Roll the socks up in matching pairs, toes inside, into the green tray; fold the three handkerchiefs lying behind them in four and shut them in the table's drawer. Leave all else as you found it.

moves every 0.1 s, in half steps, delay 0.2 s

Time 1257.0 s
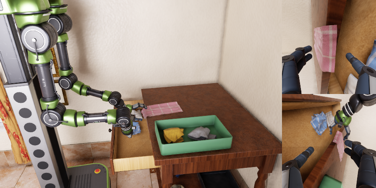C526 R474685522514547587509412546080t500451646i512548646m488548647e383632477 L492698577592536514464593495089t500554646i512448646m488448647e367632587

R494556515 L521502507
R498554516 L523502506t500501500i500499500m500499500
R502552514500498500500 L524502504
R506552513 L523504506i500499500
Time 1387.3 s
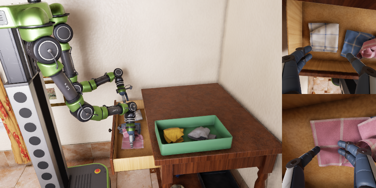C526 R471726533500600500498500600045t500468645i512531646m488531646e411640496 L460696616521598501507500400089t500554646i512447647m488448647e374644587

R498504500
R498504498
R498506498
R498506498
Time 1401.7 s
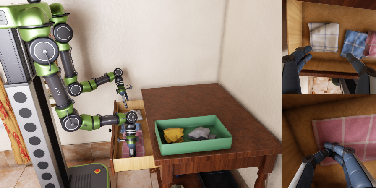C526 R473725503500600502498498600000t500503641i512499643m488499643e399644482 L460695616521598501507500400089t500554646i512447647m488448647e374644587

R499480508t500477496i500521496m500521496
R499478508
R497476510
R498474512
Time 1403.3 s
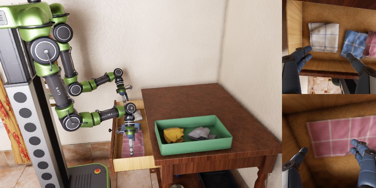C526 R473715511501600504498496600112t500435646i512564647m488564647e399644482 L460696616521598501507500400089t500554646i512447647m488448647e374644587

R499490522502500498500
R498490524502500498500
R498490524502500498500
R498490524502500498500
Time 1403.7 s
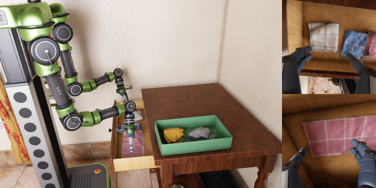C526 R473714514502600505498495600112t500435646i512564647m488564647e399644483 L460696616521598501507500400089t500554646i512447647m488448647e374644587

R498492526502500498500
R498492526504500499500
R498494528
R498494528504500499500
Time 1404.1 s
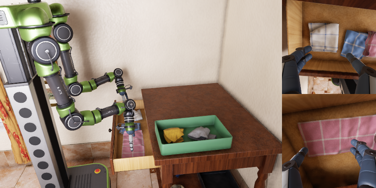C526 R473712518503600506498494600112t500435646i512564647m488564647e400644484 L460696616521598501507500400089t500554646i512447647m488448647e374644587

R498494528
R498494528502500498500
R497494530502500498500
R499496530502500498500
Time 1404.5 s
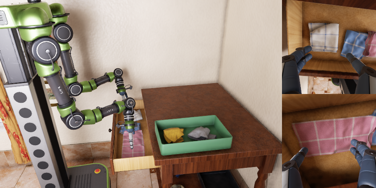C526 R473711523503600508498492600112t500435646i512564647m488564647e401643485 L460696616521598501507500400089t500554646i512447647m488448647e374644587

R499496530502500498500
R498496528502500498500
R498496526502500498500
R498498524502500498500
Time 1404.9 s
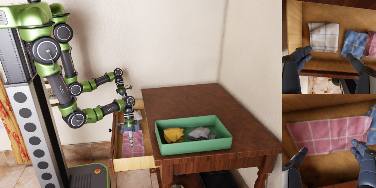C526 R473711528504599509498491600112t500435646i512564647m488564647e402643487 L460696616521598501507500400089t500554646i512447647m488448647e374644587

R499498522
R499498518
R500498514502500498500
hold
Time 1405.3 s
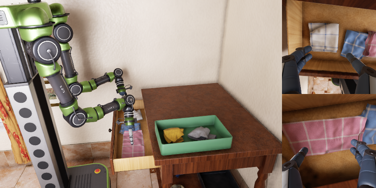C526 R473711532505599510498490599112t500435646i512564647m488564647e404643489 L460696616521598501507500400089t500554646i512447647m488448647e374644587

R499500504
hold
hold
hold
R498502498500500502500
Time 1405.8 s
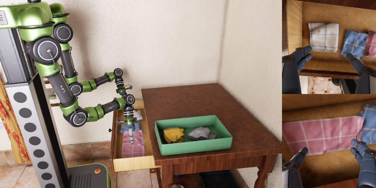C526 R473711533506599511498489599112t500435646i512564647m488564647e404643489 L460696616521598501507500400089t500554646i512447647m488448647e374644587

R498508498498500502500
R499514496
R499518496496500501500
R499522496495500503500
R499524496495500503500
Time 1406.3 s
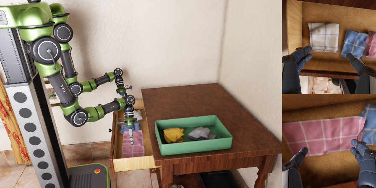C526 R473712533505599510498490599112t500435646i512564647m488564647e404642490 L460696616521598501507500400089t500554646i512447647m488448647e374644587

R499526496495500503500
R499526494495500503500
R499526494495500503500
R499526494494500501500
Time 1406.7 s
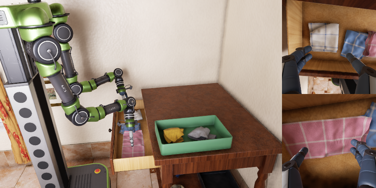C526 R473716532503600507498493600112t500435646i512564647m488564647e406642491 L460696616521598501507500400089t500554646i512447647m488448647e374644587

R499526494494500501500
R499526494494500501500
R499524494495500503500
R499524496495500503500
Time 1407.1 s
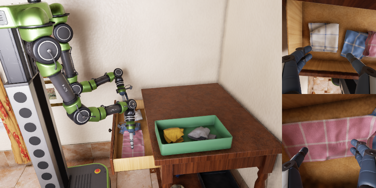C526 R473720532502600504498496600112t500435646i512564647m488564647e408641492 L460696616521598501507500400089t500554646i512447647m488448647e374644587

R499520496
R499516496498500502500
hold
hold
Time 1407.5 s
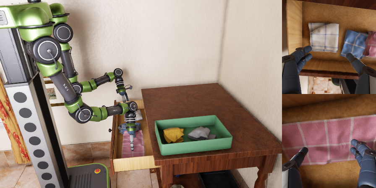C526 R473724531500600502498498600112t500435646i512564647m488564647e410641494 L460696616521598501507500400089t500554646i512447647m488448647e374644587

hold
R500500500
hold
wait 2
R498500498
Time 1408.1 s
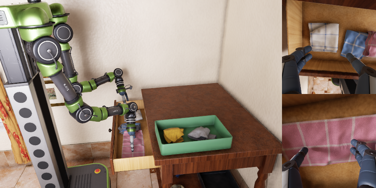C526 R473725531500600501498499600112t500435646i512564647m488564647e410640495 L460696616521598501507500400089t500554646i512447647m488448647e374644587

R498502498
R498504498
hold
R498504500
R498504500
R498506500
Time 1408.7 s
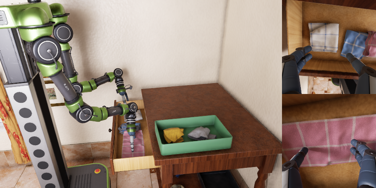C526 R473726531500600501498499600112t500435646i512564647m488564647e411640495 L460696616521598501507500400089t500554646i512447647m488448647e374644587

hold
R500506498
R500506498
R500506498
